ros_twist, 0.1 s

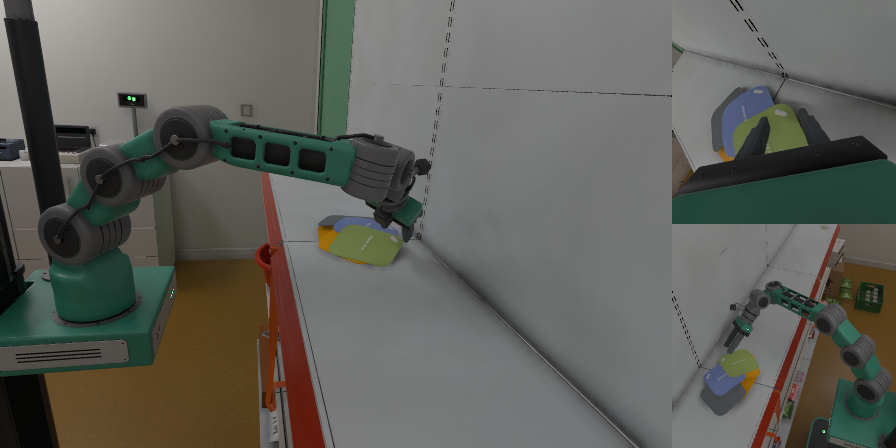R 693 3 1115, 36 63 -68, 65 -70 -29, 50. Camera 368 -813 1417, 21 92 -33, 98 -20 6

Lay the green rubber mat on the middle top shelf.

twist: {linear: {x: -0.001, y: 0.001, z: -0.026}, angular: {x: 0.00, y: 0.00, z: 0.00}}
gripper: {position: 0.050}
